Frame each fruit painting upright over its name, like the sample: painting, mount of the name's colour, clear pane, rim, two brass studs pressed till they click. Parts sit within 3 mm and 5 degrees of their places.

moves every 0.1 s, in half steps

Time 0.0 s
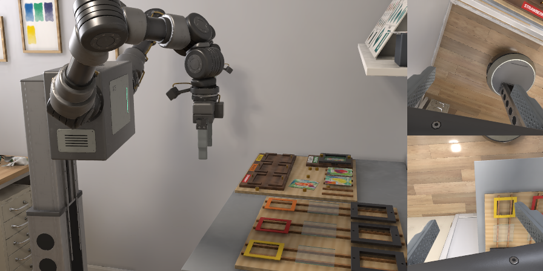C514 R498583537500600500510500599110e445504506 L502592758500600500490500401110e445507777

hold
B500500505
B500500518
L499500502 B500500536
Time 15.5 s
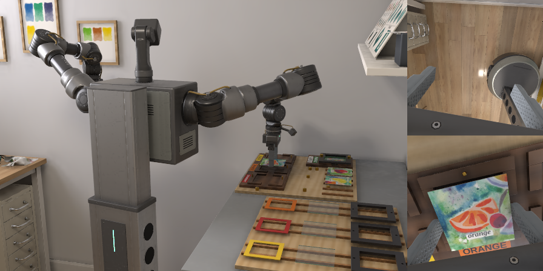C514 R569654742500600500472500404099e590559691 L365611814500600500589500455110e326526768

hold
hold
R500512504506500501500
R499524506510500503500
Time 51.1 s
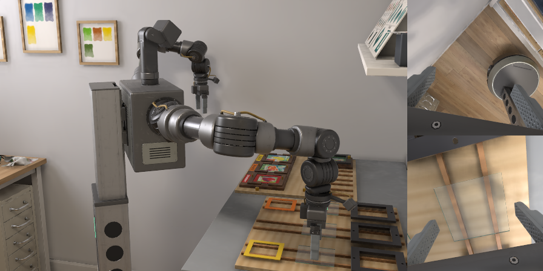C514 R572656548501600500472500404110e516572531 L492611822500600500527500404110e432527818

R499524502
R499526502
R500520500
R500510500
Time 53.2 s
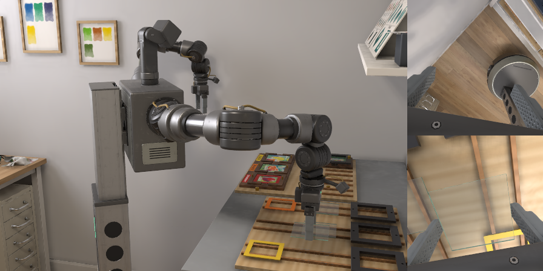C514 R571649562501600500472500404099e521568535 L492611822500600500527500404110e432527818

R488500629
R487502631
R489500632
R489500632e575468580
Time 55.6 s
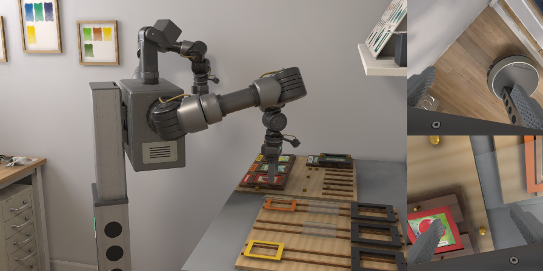C514 R561649680500600500472500404095e563555624 L492612822500600500527500404110e432527818

R500500491497484501515
R501500485495468502500
R503498481494450503500
R504500475493438505500
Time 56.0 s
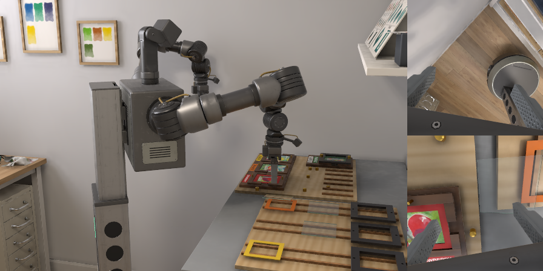C514 R561649677499600497494497400110e562554624 L492612822500600500527500404110e432527818

R502500470492432507500
R503500468491430509500
R504500471491430509500e494482508
R503500472493432510500e493480510
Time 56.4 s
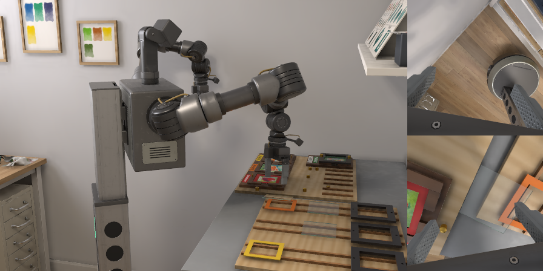C514 R562649671497599489544492410110e562551624 L493611822500600500527500404110e432527818

R502500470492432511500
R502500470493430514500
R504506471492432516500
R503514472494434515500
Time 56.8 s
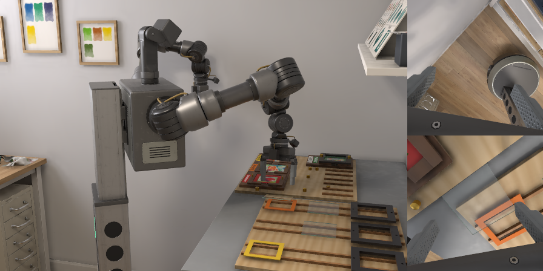C514 R563649665495598483579493439110e561548626 L492612822500600500527500404110e432527818

R501520480495446513500
R501522489496460512500
R500514496497478505500
R501504498499492502500
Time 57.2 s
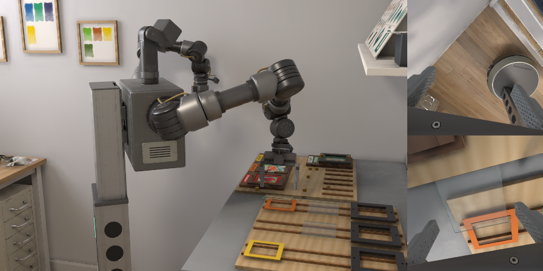C514 R563653662493597477596500470110e561550628 L492612822500600500527500404110e432527818

hold
hold
R499526502
R500548504501500498500
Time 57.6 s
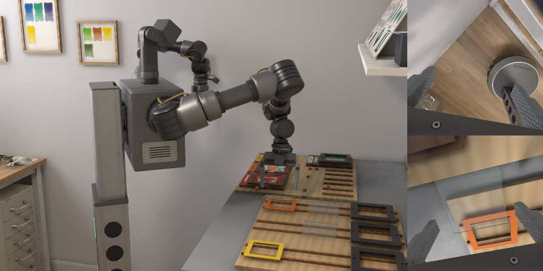C514 R563655662493597477596500472110e561551628 L492611822500600500527500404110e432527818

R502544501
R501526498
R497512496
R499504497
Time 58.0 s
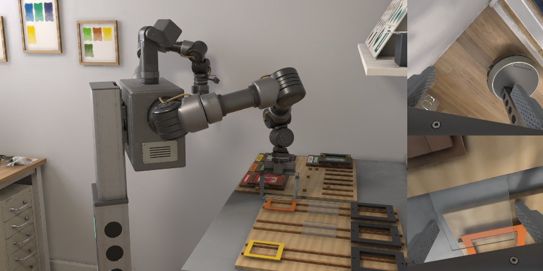C514 R563662662494597477596500472110e562557629 L493612822500600500527500404110e432527818

hold
hold
R500500500500500500485
hold
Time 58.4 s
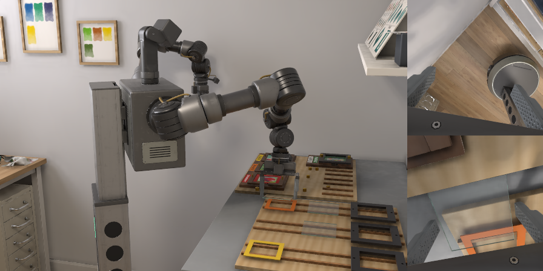C514 R563662662494597477596499472106e563557629 L493612822500600500527500404110e432527818

R498500499
hold
hold
hold
hold
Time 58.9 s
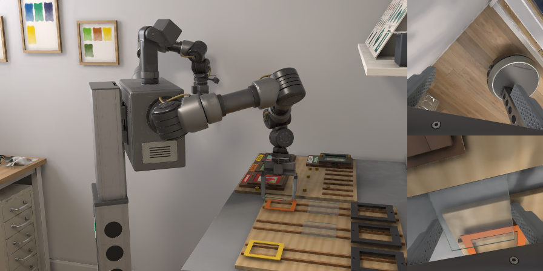C514 R563662662494597477596500472099e563557629 L492612822500600500527500404110e432527818

R500474500
R499448502500504500500e488456493
R499436520503524495500
R496440538504544488500
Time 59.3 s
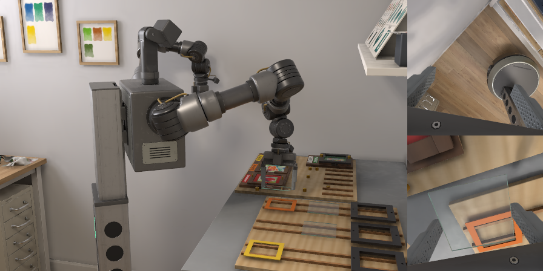C514 R563652664494598479592497461099e561550628 L492611822500600500527500404110e432527818

R494462554505558487500
R494488562505562487500
R493500569507566486500
R491502568507566486500
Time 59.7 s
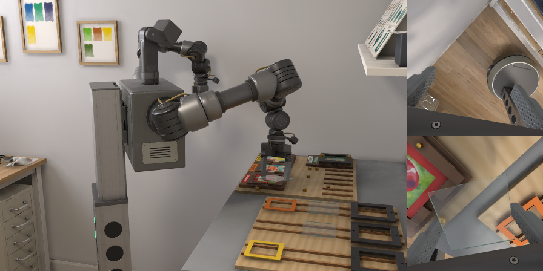C514 R562649678496599486564492423099e560550633 L493612822500600500527500404110e432527818

R492500566508566489500
R492500566507566490500
R494500567507566490500e495514536
R494502567509564491500e494514537
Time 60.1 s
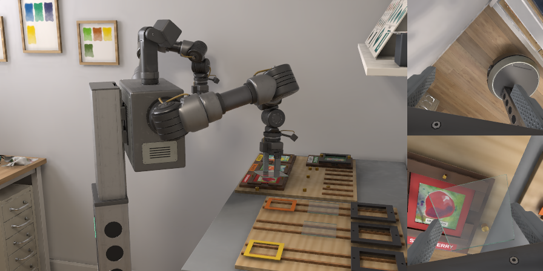C514 R560649692498600493519493402099e559554640 L492611822500600500527500404110e432527818

R492502566510564494500
R492506562509564496500
R495518547506552497500
R497528532506538497500
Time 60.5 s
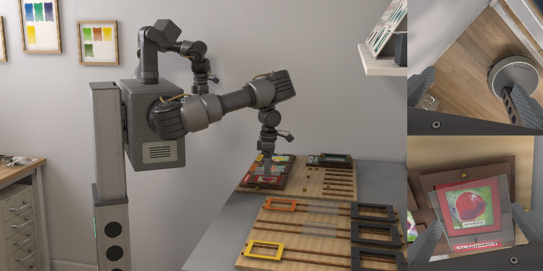C514 R559652704499600499478499403099e558559647 L492612822500600500527500404110e432527818

R499522515504520497500
hold
hold
hold
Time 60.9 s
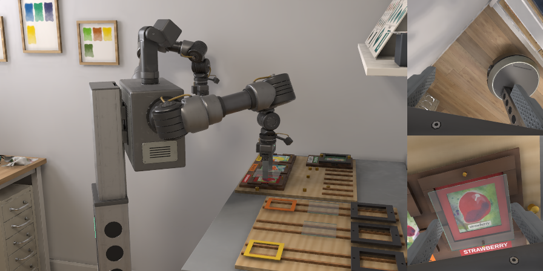C514 R559654705500600500472500404099e559562648 L492611822500600500527500404110e432527818

hold
hold
R499514502505500503500
R497526501511500506500
R498524499
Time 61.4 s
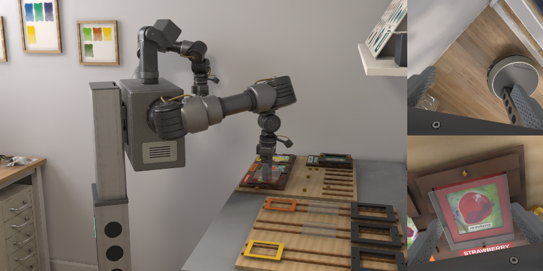C514 R558656706498600503472503404099e560565646 L492612822500600500527500404110e432527818

R500512500
R502504501
R503500499
R503500499499500497500
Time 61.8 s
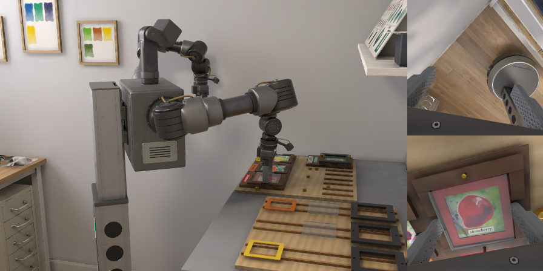C514 R559658706498600505472504404099e560566645 L492612822500600500527500404110e432527818

R501502498500500496500
R499502497500500496500
R498500495499500497500
R499502497496500498500
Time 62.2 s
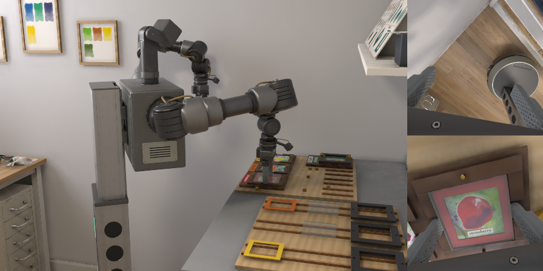C514 R559658705500600504472504404099e560566646 L492611822500600500527500404110e432527818

R501504498493500501500
R500504500
R500504500497500501500
hold
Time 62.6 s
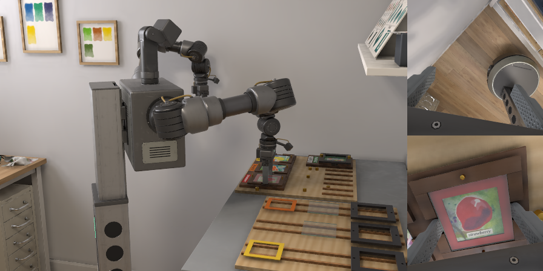C514 R559659705500600500472500404099e559566648 L492612822500600500527500404110e432527818

R500502500500500500500
hold
hold
R500502500500500500510
R500502500500500500508
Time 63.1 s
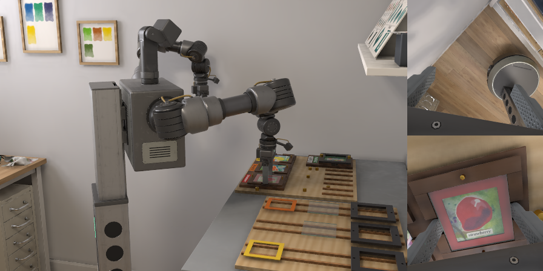C514 R559659705500600500472500404104e559566649 L492611822500600500527500404110e432527818

hold
hold
hold
hold
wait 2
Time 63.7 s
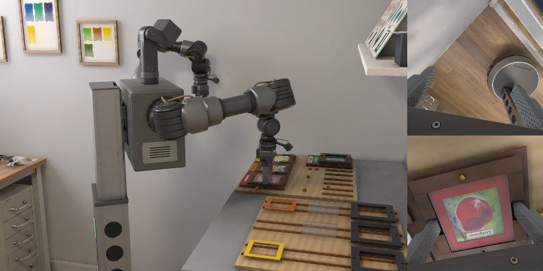C514 R559659705500600500472500404107e559566649 L492611822500600500527500404110e432527818

R498472499500502500500
R501446489500504500460
R512446452500514500460e509458448
R521464409500526500460e515454415
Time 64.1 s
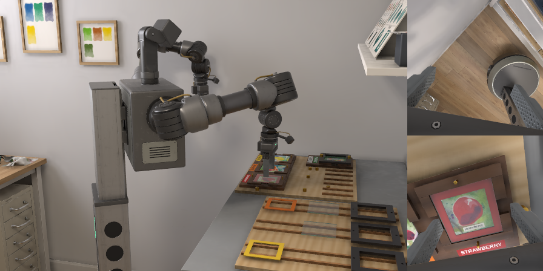C514 R560650699500600500465500406092e560560644 L492612822500600500527500404110e432527818

R529484382500532500460e519464392
R531496374500534500460e518484381
R528500374499534502465e513498376
R528500374499534502500e504500380
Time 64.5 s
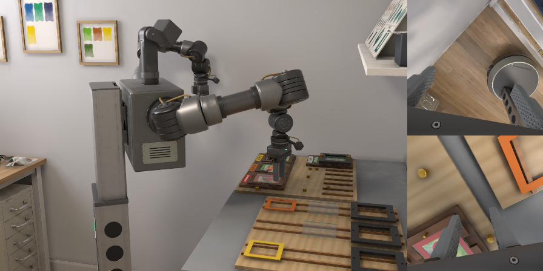C514 R567649672500600500443500418035e563556619 L493611822500600500527500404110e432527818

R530500375500534500500e496500378
R530500375500534500500
R531500374500534500500
R530500375499532502500
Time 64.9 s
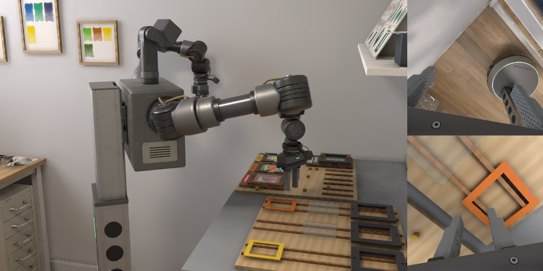C514 R573649645500600501424501435035e561557592 L492611822500600500527500404110e432527818

R527500376497532501500
R528500374498534499500e460504400
R530500375500534500500e456506404
R529500377500534500500e454508412
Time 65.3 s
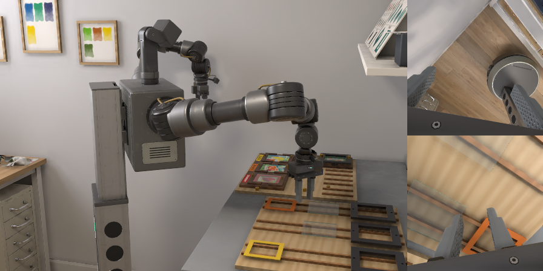C514 R578649622500600501412500453035e553559570 L492612822500600500527500404110e432527818

R530500375498534499500
R530500375498534499500
R530500375500534500500
R529500377500532500500
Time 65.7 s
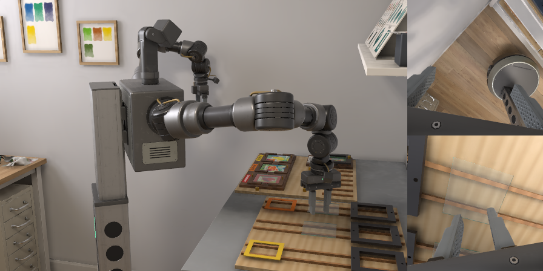C514 R585649591500600501402500480035e543562554 L492611822500600500527500404110e432527818

R530500375498534499500e465510459
R530500375498534499500e473506470
R531500374498534499500e480508478
R530500375498534499500e489508487
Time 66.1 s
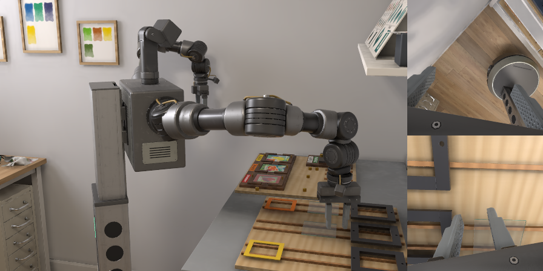C514 R591649564500600501400500505035e536564547 L492612822500600500527500404110e432527818

R530500378498532499500
R529502384498530499500
R522520412498526499500
R516534448498516499500
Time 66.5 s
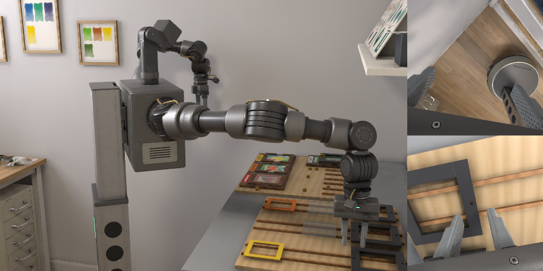C514 R596652543500600501403500526035e537567547 L492611822500600500527500404110e432527818

R509526478497508501500
hold
hold
hold
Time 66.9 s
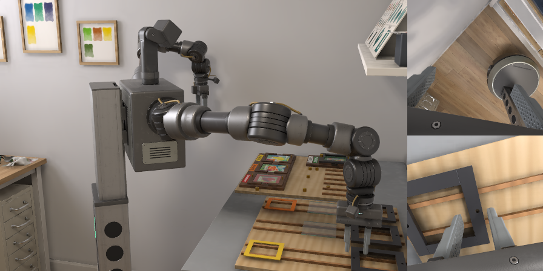C514 R597654541500600500404500528035e539569548 L492612822500600500527500404110e432527818

R500500500
hold
R500508500
R499518502
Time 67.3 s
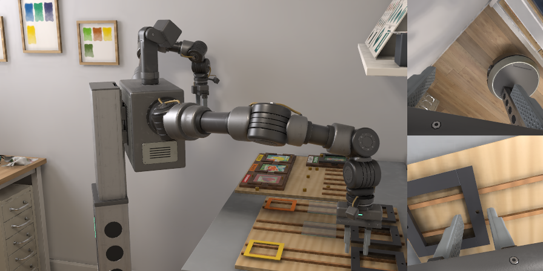C514 R597656541500600500404500528035e539569548 L493611822500600500527500404110e432527818

R499524502
R500528500
R498522499
R500512500
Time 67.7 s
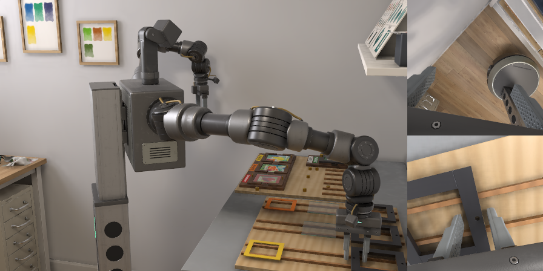C514 R597661541500600500404500528035e539572549 L493611822500600500527500404110e432527818

hold
R500500500
R500498500501500498476
hold
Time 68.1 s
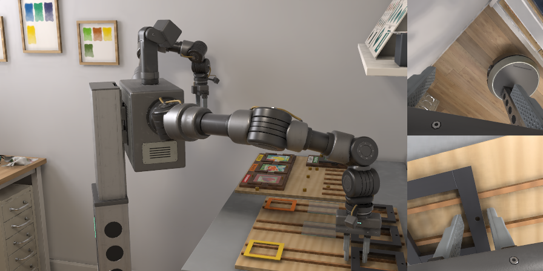C514 R597661542500600500404500528035e539572548 L492612822500600500527500404110e432527818

hold
hold
hold
hold
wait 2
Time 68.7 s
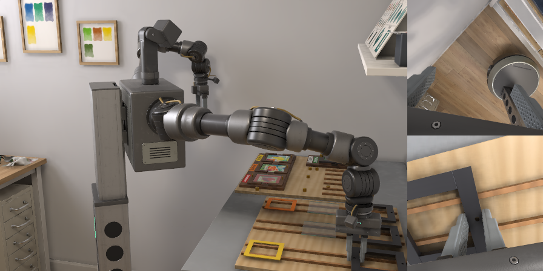C514 R597661541500600500404500528021e539572548 L492611822500600500527500404110e432527818

R498472504
R494444515
R483440554
R470454595
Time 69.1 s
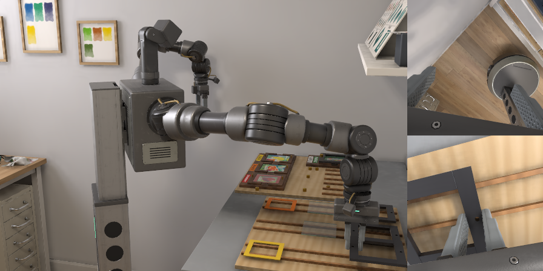C514 R596654544501600500404501528021e536568546 L493611822500600500527500404110e432527818

R462474618
R461492624e501488503
R461502629e511486513
R460502631e521476525
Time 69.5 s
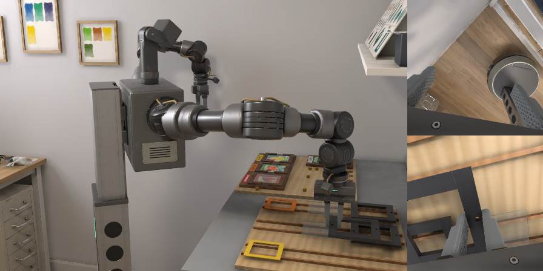C514 R588649572501600500404501528021e535565546 L492611822500600500527500404110e432527818

R459500630
R458498631
R458502631
R459502630e550484567
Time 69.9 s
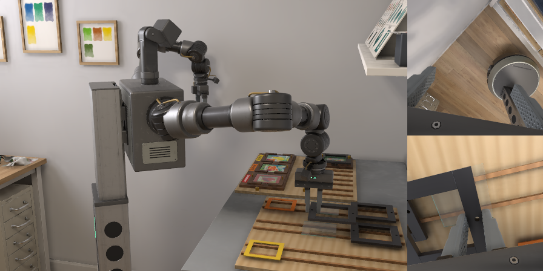C514 R579649599501600500404501528021e543562554 L492611822500600500527500404110e432527818

R459502630e552480577
R459500630
R458500631
R459500630
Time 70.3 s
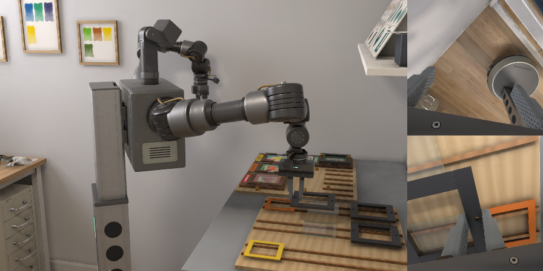C514 R571649626501600500404501528021e554559572 L492611822500600500527500404110e432527818

R459500630e545490616
R460502628e538490622
R459500630e530494627
R461500626e520498628
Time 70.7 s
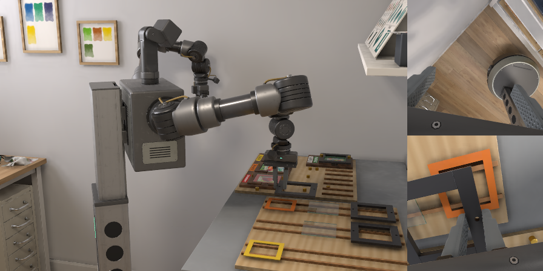C514 R563649651501600500404501528021e562557598 L493611822500600500527500404110e432527818

R461500624e511500630
R461500626e503502628
R461498626e492500627
R461498626e477482628
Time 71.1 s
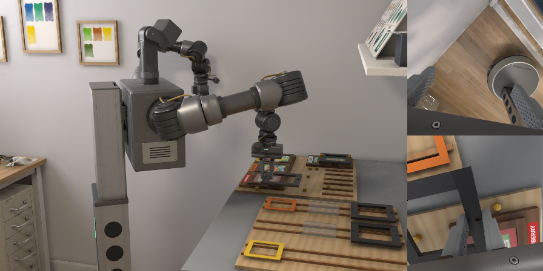C514 R555649678500600500404500528021e563557626 L493611822500600500527500404110e432527818

R461498626e467484632
R462502618e465498617
R469514592
R483524559
